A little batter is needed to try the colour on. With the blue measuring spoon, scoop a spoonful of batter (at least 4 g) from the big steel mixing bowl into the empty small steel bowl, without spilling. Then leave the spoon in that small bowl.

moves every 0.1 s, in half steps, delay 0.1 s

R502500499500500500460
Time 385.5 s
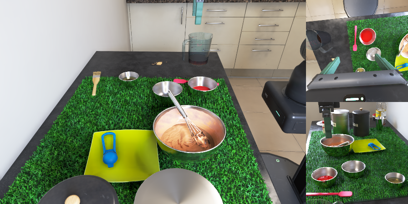C535 R545556462500600500493500400110e628470432

R495504489500494500460
R484508474500484500460
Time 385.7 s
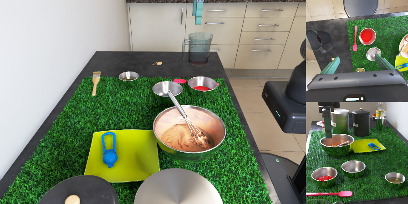C535 R545556462500600500493500400110e628470432

R467516454500474500500
R452526433500462500460
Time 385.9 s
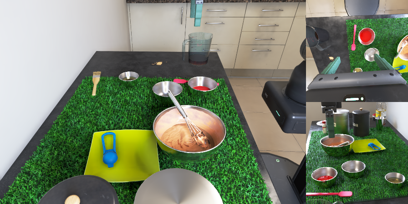C535 R542557459500600500501500400095e626470432

R441532418500452500467
R436536407500446500500
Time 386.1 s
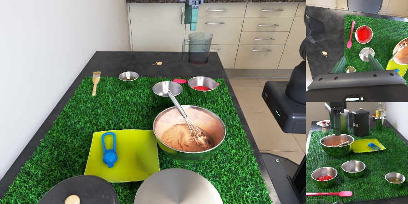C535 R536561451501600500517500401070e622471431

R433538404498444501500
R433538404499444502500
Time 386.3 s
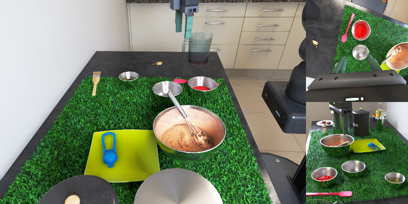C535 R529565440501600501537500407054e616473428

R431538404499444502500
R432536402498444501500
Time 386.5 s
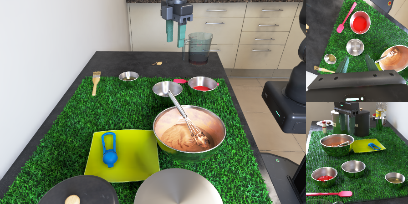C535 R521569430500600500556500417052e609476425

R430538402500444500500
R431538404501442502500
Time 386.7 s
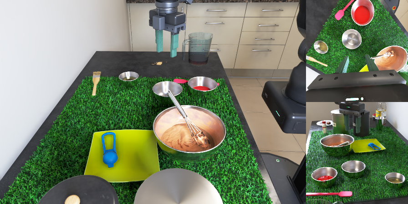C535 R513573419501600500572500430052e601480420

R433538404498442501500
R433536405498444501500
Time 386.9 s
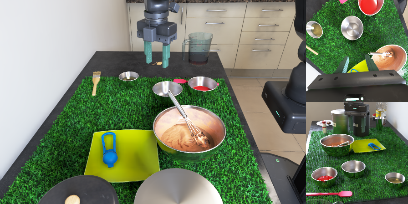C535 R505577409500600501585500448052e594485415

R434540407499446502500
R434546409499450502500
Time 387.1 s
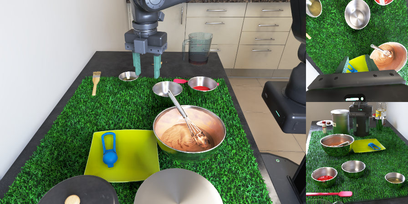C535 R498582398501600500594500467052e586491409

R441548416498456501500
R446550427498464501500
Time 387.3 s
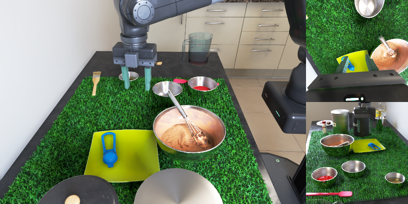C535 R491587388500600500599500485052e579498404

R453552435500470500500
R456556438501474502500
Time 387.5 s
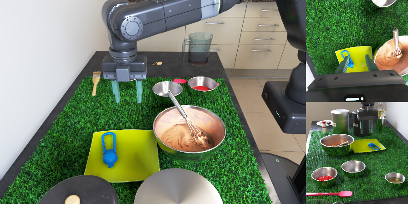C535 R485593380501600500600499498052e573506399

R460560443499480502500
R461560447498482501500
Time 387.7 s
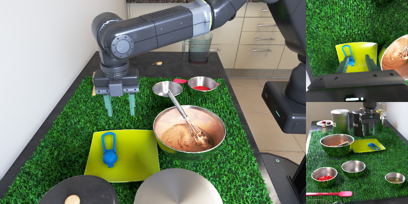C535 R480599373500600501600499507052e568515394

R468550457498486501500
R478536469499490502500
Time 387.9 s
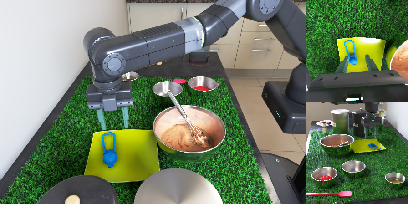C535 R475606368501600500599499514052e564524390

R490518482499494502500
R498506494
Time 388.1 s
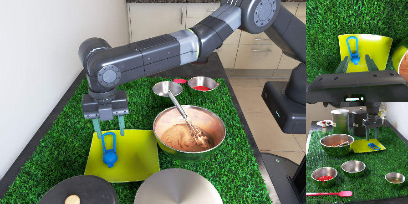C535 R473609365500600500599500517052e562530388

R501498502500500500500
hold
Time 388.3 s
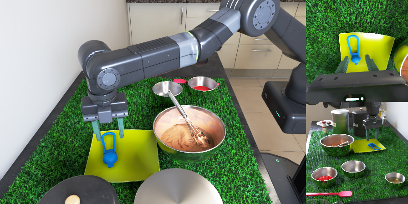C535 R473610364500600500598500517052e561531387

hold
R497508497500498500500
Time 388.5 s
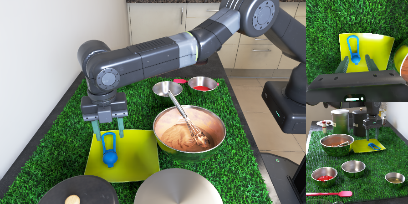C535 R473610364500600500599500517052e561532387

R491524490500494500500
R490538488
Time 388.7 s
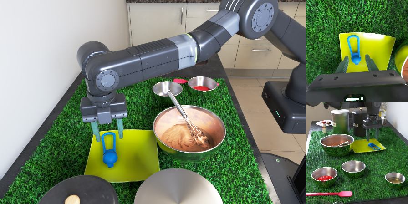C535 R472611364500600500598500518052e561533387

R496540495
R500534500
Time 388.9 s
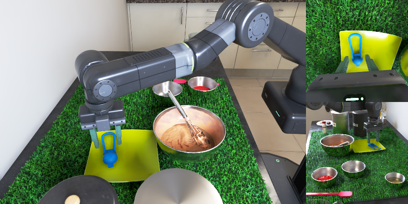C535 R471616362500600500598499520052e559537386

R502526501
R502516501
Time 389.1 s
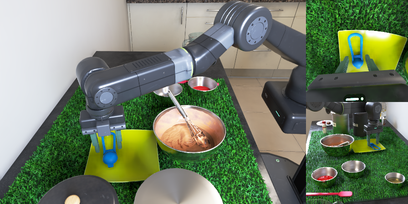C535 R471620362500600500598500520052e558539385

hold
hold
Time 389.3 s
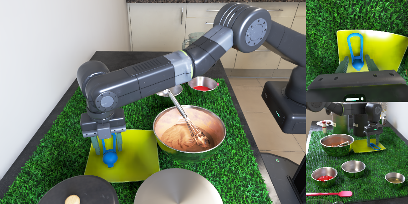C535 R471621362500600500598500520052e558540385

R503498503500498500494
hold
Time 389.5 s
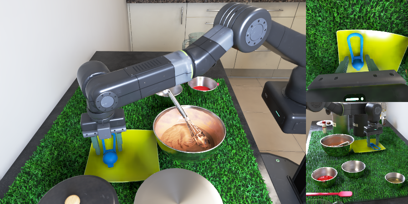C535 R471621362500600500598500520052e558540385

R501496502498500501494
hold
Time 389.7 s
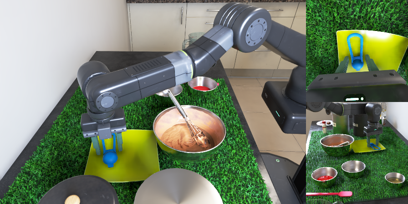C535 R471622362500600500598499521052e558540385

hold
R502498501
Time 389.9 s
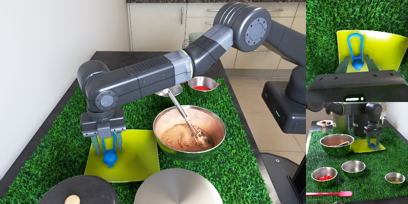C535 R471621362500600500598500520052e558540385

hold
hold
R502498501500500500494
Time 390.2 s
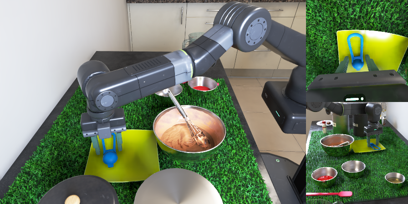C535 R471621362500600500598500520048e558540385

R502498501500500500494
hold
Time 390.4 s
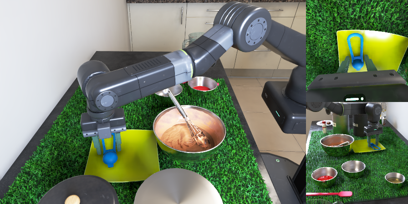C535 R471621362500600500598500520046e558540385

R502498501501500502494
R502498501501500502494
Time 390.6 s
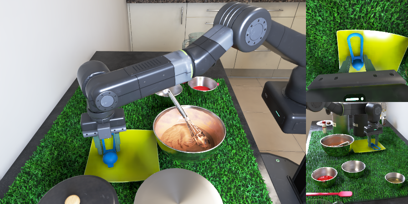C535 R471621362500600500598500520040e558540385

R502498501500500500494
hold
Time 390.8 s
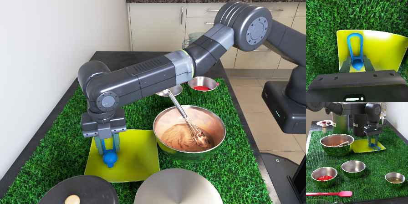C535 R471621362500600500598500520037e558539385

R501498504500500500494
R501494504
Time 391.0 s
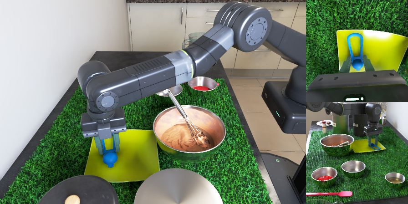C535 R471621362500600500598500520036e558540385

R505484511500504500500
R512476519502508501500
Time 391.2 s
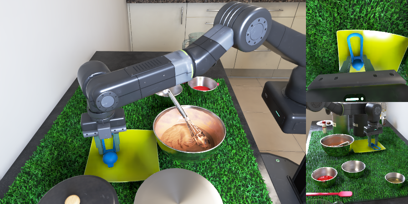C535 R471621362500600500598500520036e558540385

R522480537507516502500
R527490548511520501500
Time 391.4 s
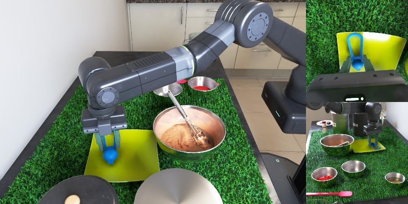C535 R472619364500600501598500517036e559536386

R528496550508520500500
R523502541506516500500
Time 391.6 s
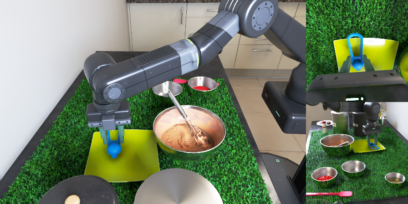C535 R475618369499600505600500510036e561531388

R514508525504510501500
R507512508502504499523
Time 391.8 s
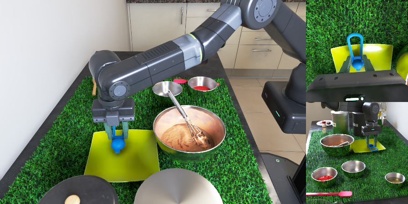C535 R477618374500600507600500503036e562527390

R503508503
hold
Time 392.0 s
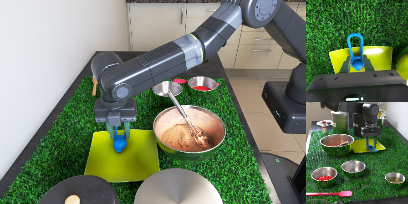C535 R478620375500600508600500502036e562527390

hold
hold
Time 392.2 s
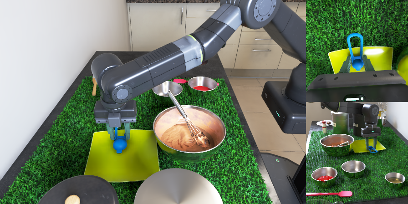C535 R478620375500600508600500502042e562528390

hold
R501496504
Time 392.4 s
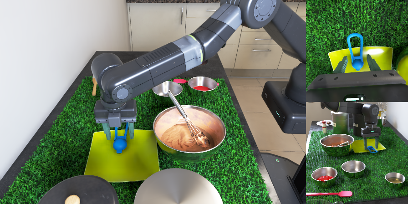C535 R478620375500600508600500502059e562528390

R501488510496500501500
R500480521490500501500
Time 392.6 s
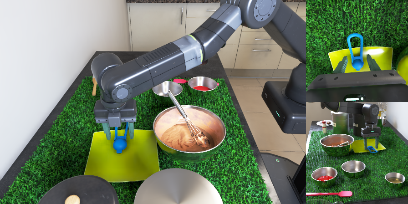C535 R478620375500600508600500502059e562528390

R501484531477500501500
R501494537468500499500
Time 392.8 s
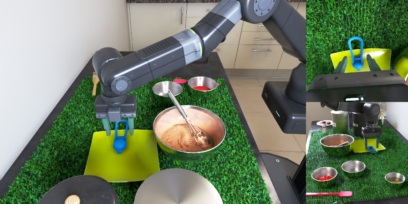C535 R478618378500600502600500502059e562525392

R502498541464500499500
R502500539464500499500
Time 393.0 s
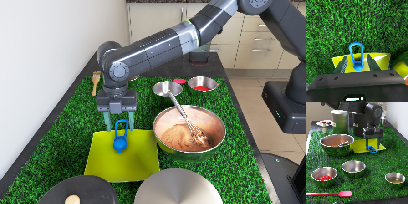C535 R478618382500599490600500502059e562522398

R500502535468500499500
R501506529473500500500
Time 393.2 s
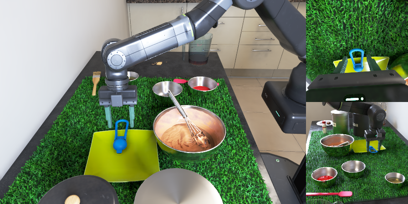C535 R478618386500597477600500502059e561520404

R501512518484500501500
R503514510494500500500
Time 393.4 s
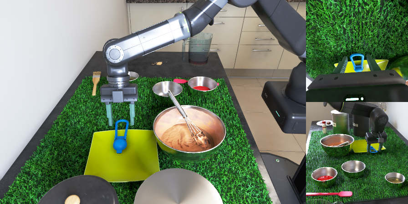C535 R477619389500595468600500502059e560520409

R504510501498500499500
hold
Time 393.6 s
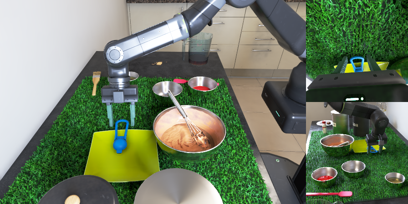C535 R478621389501594467600500502059e560520410

hold
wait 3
R502496501
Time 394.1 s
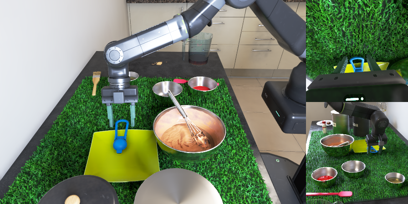C535 R478621389501594466600500502059e559521410

hold
hold
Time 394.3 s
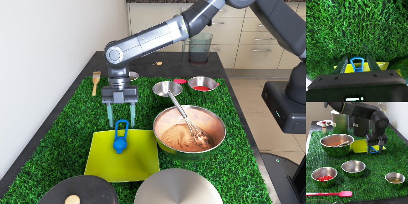C535 R478621389501594466600500502059e559520410

R502498501
hold
R502498501500500500494
hold
R502498501500500500494
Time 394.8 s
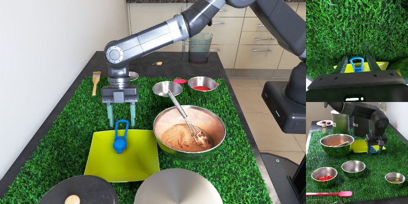C535 R478621389501594466600500502059e560520410

hold
R502498501500500500494
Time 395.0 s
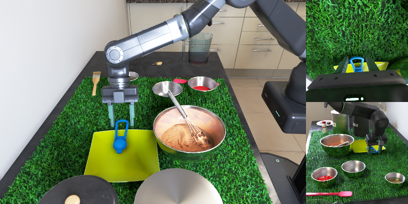C535 R478621389501594466600500502053e560520410

hold
R501498502500500500494
hold
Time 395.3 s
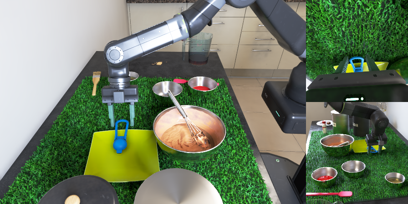C535 R478621389501594466600500502053e560520410

R502498501500500500494
hold
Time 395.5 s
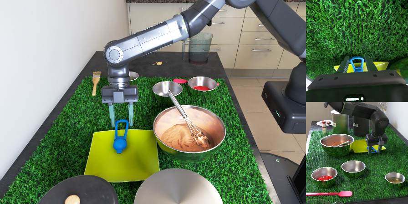C535 R478621389501594467600499502047e559521410

hold
hold
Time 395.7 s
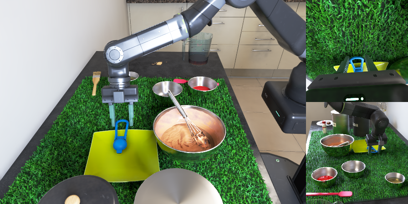C535 R478621389501594467600499502044e559520410

R500498500501500502494
hold
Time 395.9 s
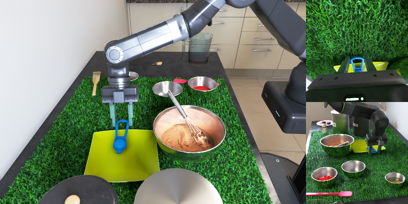C535 R478621389501594467600499502043e559520410

R502494501500500500494
R502478501
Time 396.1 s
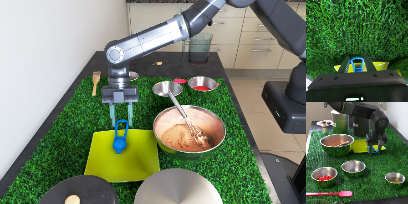C535 R478621389501594467600500502043e560520410

R505456503502496501500
R514436504513482509500
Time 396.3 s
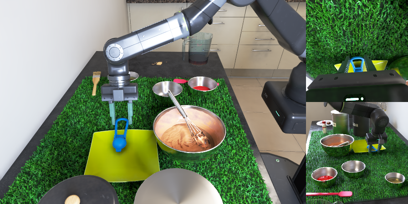C535 R478618389501594467600500502043e560519410

R523424506523468514500
R529422506532458517500
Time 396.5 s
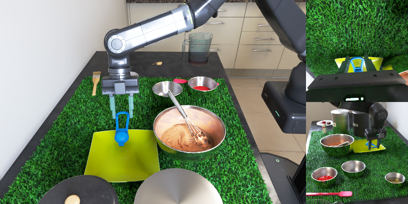C535 R479610390500596473599504511043e563515410

R530428510537454520500
R530440508538452522500
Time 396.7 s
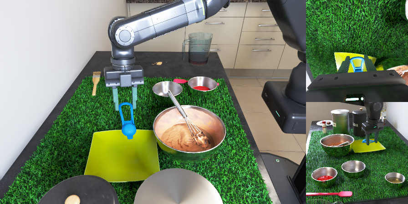C535 R482602390496599485596508528043e568509407

R528452508537452520500
R523466508537454520500
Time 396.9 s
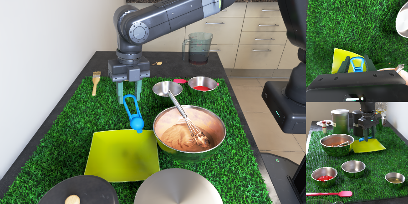C535 R486596391490599498588510546043e575503404

R521476508536456520500
R521486506533458519500
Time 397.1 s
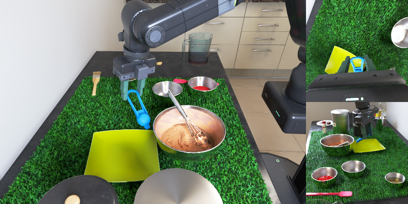C535 R488593392482598510578508562043e580498402

R518490505531460518500
R514494504525468513500
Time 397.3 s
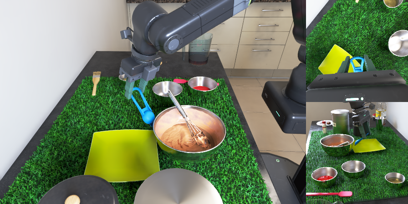C535 R490592392473595518567505574043e584495401

R511494503517480509500
hold
